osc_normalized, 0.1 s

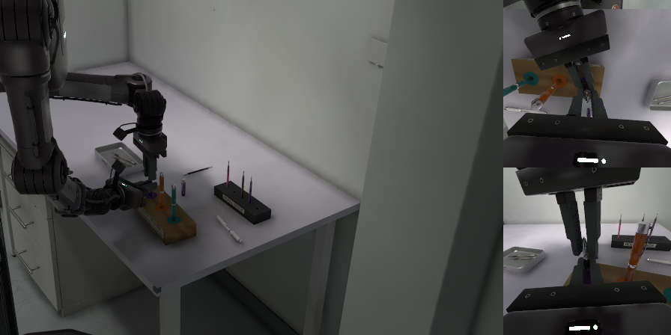R 323 163 75, 72 66 -21, 68 -74 0, 9. L 323 163 111, 0 0 -100, -35 94 0, 16. Base. Camera 204 -1387 998, 22 85 -48, 97 -22 6

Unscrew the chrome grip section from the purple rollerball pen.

[0.000, 0.000, 0.000, 0.000, 0.000, 0.000, 1.00, -0.001, 0.004, -0.003, 0.000, -0.001, -0.011, 1.00, 0.000, 0.000, 0.000]
